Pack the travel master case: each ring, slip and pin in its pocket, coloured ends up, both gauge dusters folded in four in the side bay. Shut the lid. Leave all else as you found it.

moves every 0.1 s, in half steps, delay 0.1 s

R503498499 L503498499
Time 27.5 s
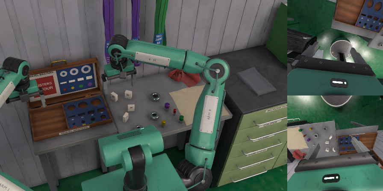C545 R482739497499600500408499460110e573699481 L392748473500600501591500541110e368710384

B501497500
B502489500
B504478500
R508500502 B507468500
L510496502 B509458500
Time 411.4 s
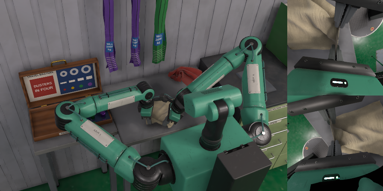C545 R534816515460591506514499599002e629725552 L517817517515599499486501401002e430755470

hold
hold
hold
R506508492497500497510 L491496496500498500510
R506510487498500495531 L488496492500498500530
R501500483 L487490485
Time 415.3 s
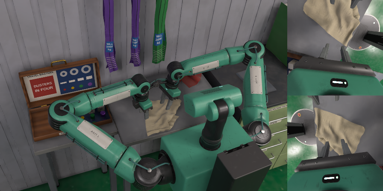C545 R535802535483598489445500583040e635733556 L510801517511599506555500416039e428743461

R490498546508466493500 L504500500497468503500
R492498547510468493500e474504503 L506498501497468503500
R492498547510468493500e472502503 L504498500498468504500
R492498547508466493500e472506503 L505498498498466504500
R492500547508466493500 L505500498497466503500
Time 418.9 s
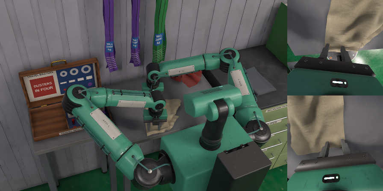C545 R521820556500600497400500498040e612748560 L523820510500600505600500509039e441736475

R503510499 L501508498
L501506498
L501504498
R501504498 L500504500
hold
L501502498
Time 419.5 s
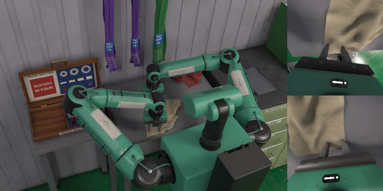C545 R520821556500600497400500498040e612749560 L523822510500600505600500508039e441737476

R503504499498498499490 L501502498500500500490
R503502499498498499490 L501502498500500500490
R503502499500500500490 L501502498500500500490
R501502498500500500490 L501502498500500500490
R501502498500500500490 L501502498500500500490
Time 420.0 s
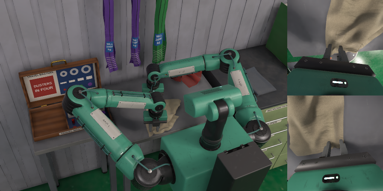C545 R521821556500600497400500497020e612749560 L523821510500600505600500508020e441737476

R501504498500500500490 L501502498500500500490
R503502499500500500490 L501502498500500500493
R503502499500500500494 L501502498500500500495
R501504498
hold
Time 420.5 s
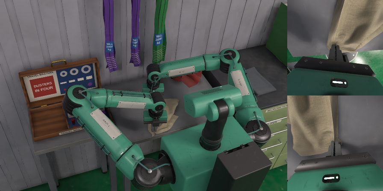C545 R521821556500600497400500497002e612749560 L523821510500600505600500508002e441737476

R501502498
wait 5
R501504498
hold
R501502498
hold
hold
hold
R501504498
hold
R501502498
hold
hold
hold
hold
R501504498
hold
R501502498
hold
hold
hold
R501504498
hold
R501502498
hold
hold
hold
R501504498
hold
R501502498
L501504498
hold
L501502498
R501504498
hold
hold
R501502498
hold
hold
hold
R501504498
hold
hold
R503494499 L501492498
R504482500 L503482499500502500500
R509460500 L507460499500504500500
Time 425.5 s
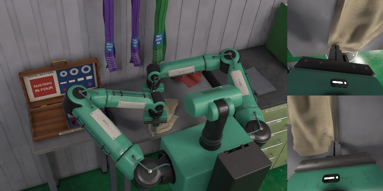C545 R521821556500600497400500497002e612749560 L523821510500600505600500508002e441737476

R516440499 L512442499500506500500
R523428502500502500500 L517430501500508500500
R531426505500504500500 L522428506500508500500e516464494
R533426509500504500500 L526426510502506501500
R537428511503504499500 L529428509502506501500
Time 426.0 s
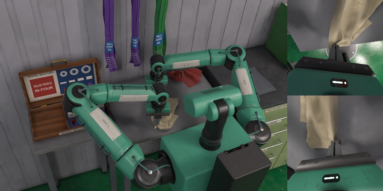C545 R525805557500600497400500498002e618742559 L526806510501600505600499503002e443730473

R539428511503504499500e534468489 L531430510500506500500
R539428511503506499500e535466487 L531430510500504500500
R537430511503506499500e533468486 L533430511502504501500
R539430511503506499500e533472486 L533430511502504501500
R541430510e535476487 L532430512500506500500
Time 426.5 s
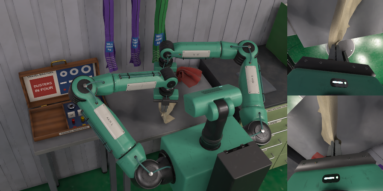C545 R536786560500600499400500503002e628733556 L534787514500600506600500498002e450721474

R544432514502504501500e537478486 L535432514501506498500
R550438516503506499500 L541438517503506499500
R554444516505508498500 L545442517502506501500
R554450516504506500500 L547448517502506501500
R549456514503504499500 L543454516503506499500
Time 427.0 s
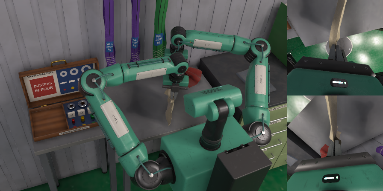C545 R548769565500600502400500508002e640727552 L544769518501600507600500492002e459714476

R535468510503504499500 L532468512
R519480507 L517480506e520490505
R508490502 L506492501
hold
hold
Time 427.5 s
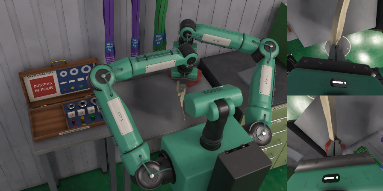C545 R557762568500600503401500511002e646725550 L552762521501600508599500490002e467710479

hold
L499498497
hold
R497498497 L497498497
L497498497
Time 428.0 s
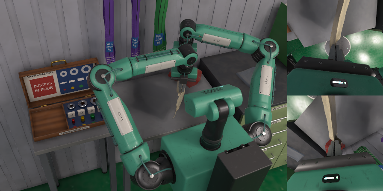C545 R557762568500600504401500511002e646725550 L552762521501600508599500490002e467710479

hold
hold
hold
hold
hold
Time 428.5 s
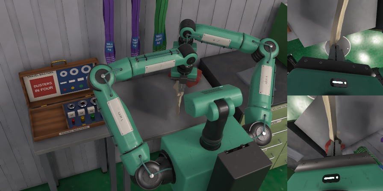C545 R557762567500600504401500511002e646725550 L552762521501600508599500490002e466710478

hold
hold
hold
hold
hold
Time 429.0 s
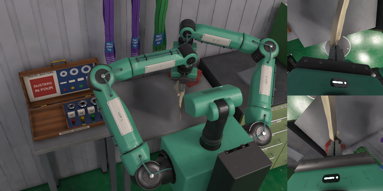C545 R557762567500600504401500511002e646725550 L552762521501600508599500490002e466710478

hold
hold
hold
hold
hold
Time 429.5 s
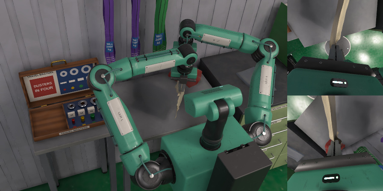C545 R557762567500600504401500511002e646725550 L552762521501600508599500490002e466710478

hold
hold
hold
hold
hold
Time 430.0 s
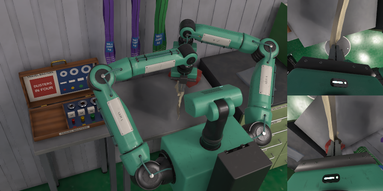C545 R557762567500600504401500511002e646725550 L552762521501600508599500490002e466710478

hold
hold
hold
hold
hold
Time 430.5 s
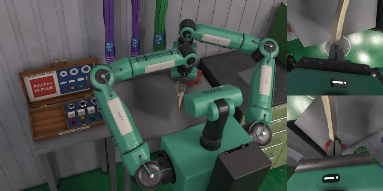C545 R557762567500600504401500511002e646725550 L552762521501600508599500490002e466710478

hold
hold
hold
hold
hold
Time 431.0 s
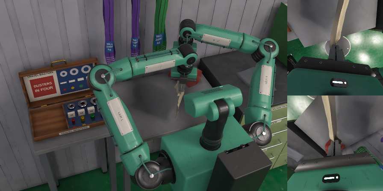C545 R557762567500600504401500511002e646725550 L552762521501600508599500490002e466710478

R497506497 L499506497
R497516497 L496516498502502501500
R492532498503500499500 L492530498
R487542500504500500500e492510507 L486542498
R474548499504500502500 L474548499499500502500
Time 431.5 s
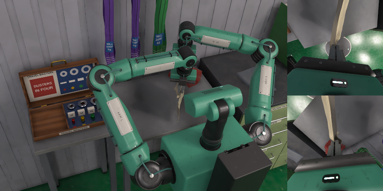C545 R556766567500600504401500511002e646727551 L551766521501600509599500489002e465712479

R462546500 L462548500501500503500
R457546502503500503500 L457546502503500503500
R454544503505500504500 L453544502503500503500e468520492
R455542501505500504500 L453542502e469520490
R453542500503500503500 L454542503501500503500
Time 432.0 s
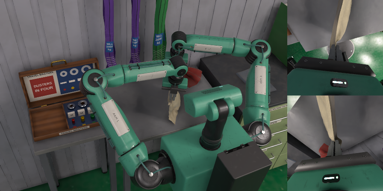C545 R546779569498600507401497511002e639730554 L541779522498600510599503489002e458717479

R453544502503500503500 L454544503502500505500
R454544505505500504500 L453544502502500505500
R454542503506500507500e464514507 L454542503502500505500
R455542501506502507500 L454542503504500506500
R455542501504502506500 L455544501504500506500
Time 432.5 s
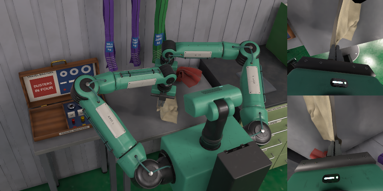C545 R534791570494599510401493511002e629735557 L529791524495599511599506489002e450724476

R454544503504500506500 L454544503504500506500
R454544503506500507500 L454544503504500506500e478518490
R454542503506500505500 L454542503504500506500
R456542504506500505500 L454542503502500505500
R454542503506500507500 L454544503502500505500
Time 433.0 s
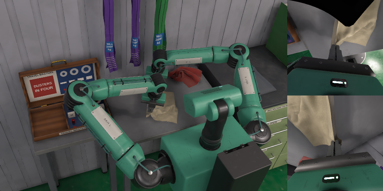C545 R521803571490598515401488511002e619740559 L516803525489598514599512489002e443729473

R456544504504500506500 L456544504502500505500
R459544503505500504500 L459544503502500505500
R462542502 L462542502
R466536502503500503500 L466538502501502503500e485518493
R478528501 L476528500e491512496
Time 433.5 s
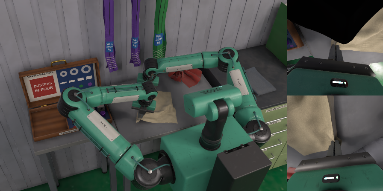C545 R509816572486597518402484511002e609747559 L504815526485598516598516490002e437736470

R489516499 L489514499
R496506498 L498506499
R500500500
hold
hold
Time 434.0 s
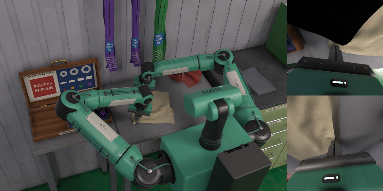C545 R505820573485597519402483511002e605750559 L500820527485598516598517489002e435738469

hold
hold
R503498499
R504498500 L502498501
hold
L503498499
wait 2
R496498500500500500517 L496496498500500500518
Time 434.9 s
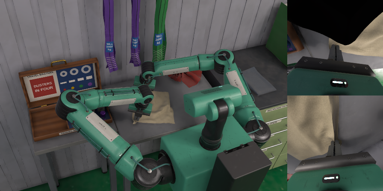C545 R506820573485597519402483511002e606750559 L501820527485598516598517489002e435738470

R491494500500500500536 L491492500500498500536
R491482500 L491482500
R494470499499500497509 L496470500498500499511
R501460498498500495500 L503460499497500497500
R511458496496500494500 L511458496496500494500
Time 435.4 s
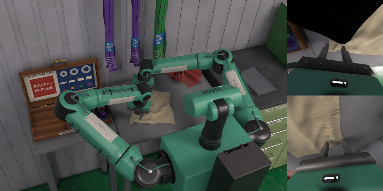C545 R504816573486597518402484511043e604748559 L499815527486598515598516489043e434737467

R526464497494500495500 L525466494494500493500
R538472500492500494500 L536472493494500493500
R545478499491500491500e522490501 L544478492494500493500
R547482498491498491500e523492502 L544482490493498492500
R546488497490498493500e527498504 L545490488493498492500
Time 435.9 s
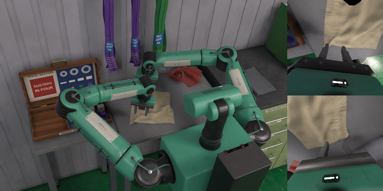C545 R512808573493599512401491511043e607744558 L507808525492599510599509489043e436734468

R547496500488500492500 L547496489491500491500e520498524
R545504499488500492500 L544504492490500493500
R539510496490500493500 L538510493490500493500
R529508496494500495500 L528510493494500495500
R517504497495500496500 L516506494495500496500
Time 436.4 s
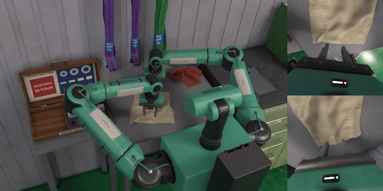C545 R523809573499600502401499511043e615745560 L518809523499600501599501489043e441734474

R508500497
hold
L501498498
hold
R500500500
R497502501502498501500 L502502501502498501500
R495506502504496500500 L503508503502494501500
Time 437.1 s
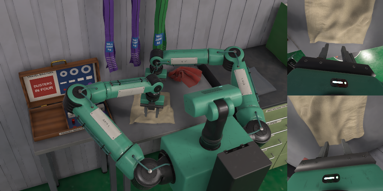C545 R525809573500600500401500511043e616745560 L519809523500600500599500489043e442735476

R489512506509492500500 L505514509504490500500
R484520510513488500500 L506522511506488501500
R483530512513486500500 L504532511506488501500
R487534509512488499500 L505538509504490500500
R491528505509494500500 L503530503503494499500
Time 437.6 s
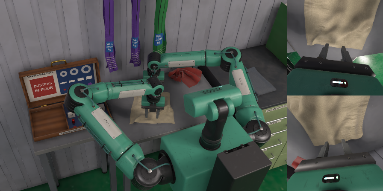C545 R521814575500600509400500503043e613747560 L520814526500600504600500498043e443737478

R497520501 L503518499
R501510498
L501502498
hold
hold
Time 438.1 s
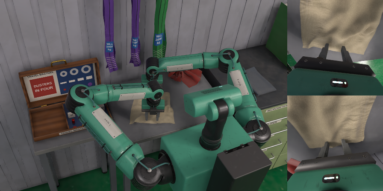C545 R520819576500599513400500500043e611749560 L520819526500600505600500500043e443739479

hold
R501504498 L501502498
R501510498 L501508498
R503512499 L501512498
R503508499 L501510498
R503508499 L501506498
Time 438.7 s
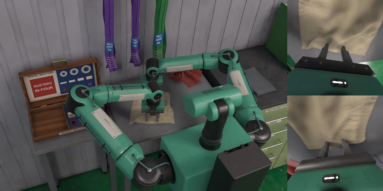C545 R520821576500599513400500500043e611749560 L520821526500600505600500500043e443741480

R501506498498500499500
R501504498
L500502500
hold
R503502499500500500490 L501502498502500501490
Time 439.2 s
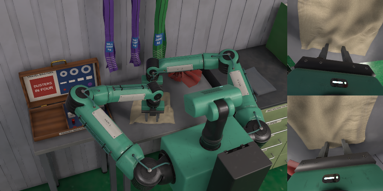C545 R520821576500599512400500500043e611750561 L520821526500600505600500500043e443741480

R503502499500500500490 L501502498502500501490
R501502498501500498490 L501502498500500500490
R501502498501500498490 L501500498500500500490
R501502498500500500490 L500500500500500500490
R503502499500500500490 L500502500500500500490
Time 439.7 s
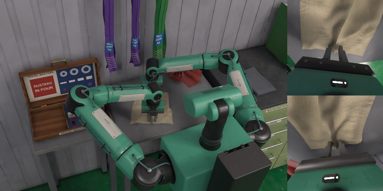C545 R520821576500599512400500500018e611750560 L520821526500600505600500501023e443741480

R503502499500500500491 L501502498500500500490
R503502499501500498493 L501502498500500500493
L501500498500500500493
R501502498500500500495 L501502498500500500495
hold
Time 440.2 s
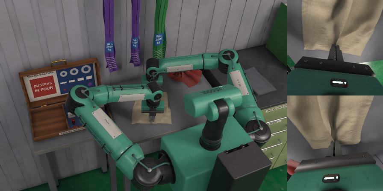C545 R520821576500599512400500500002e611750560 L520821526500600505600500501002e443741480

hold
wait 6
R501496498 L501494498
R501488498 L501484498
R501470498 L500466500
R501452498 L499452497
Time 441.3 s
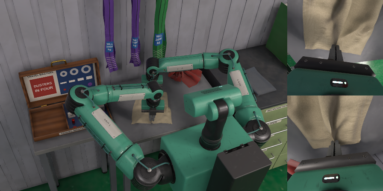C545 R520819576500599512400500500002e611749560 L520819526500600505600500501002e443740479

R501444498502502501500 L496444498501504503500
R500440496501506503500 L493440497500506504500
R498440495502508505500 L486438498500508504500e500470480
R497440497504510506500 L482440496501508507500
R496440494504510506500 L478442496501510507500
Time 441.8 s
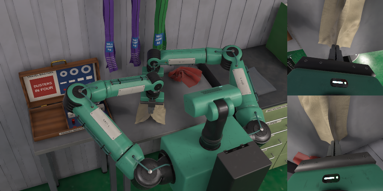C545 R520804576498599514400497504002e613743559 L518804526498600505600502496002e442733475

R491442491506512507500 L473444496501512507500
R483456490505516509500 L462454496500514509500
R476468491507518510500 L450466494502516510500
R471480491507518510500e480484491 L443480495502518510500e476496467
R468488488507516510500 L438488496502518510500
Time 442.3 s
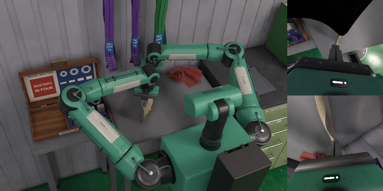C545 R515793574492598519402489518002e613737557 L507792525491599508598510483002e439729467

R468490488507516510500 L438490496503518512500
R470492488505518509500 L439492494503516512500
R472492489505516509500 L443492495502516510500
R474494490505514509500 L449494496502514510500
R482496492504510506500 L464496497501510507500
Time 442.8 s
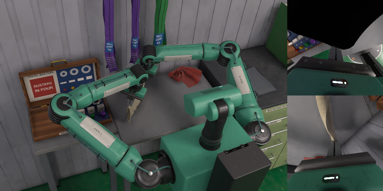C545 R507791571488596525407480531002e607734554 L491790524483598512593520468002e431730457

R491496496503506503500 L481496498500506504500
L494496499501504503500
hold
hold
R503498499500502500500 L503498499
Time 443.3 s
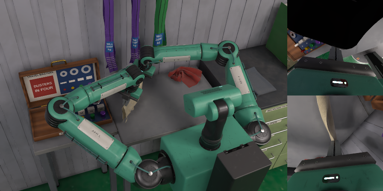C545 R504790570487595527409477535002e605733554 L486790524481597513591523465002e429731454

hold
hold
hold
hold
hold
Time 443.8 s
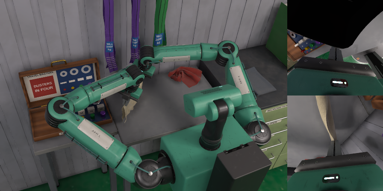C545 R504790570487595527409478536002e604733554 L486790524481597513591523465002e429731454

hold
hold
hold
hold
hold
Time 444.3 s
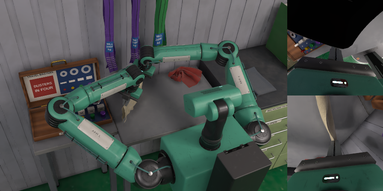C545 R504790570487595527409478536002e604733554 L486790524481597513591523465002e429731454

hold
hold
hold
hold
R503504497 L503504499
R504512495 L505510498e503498503
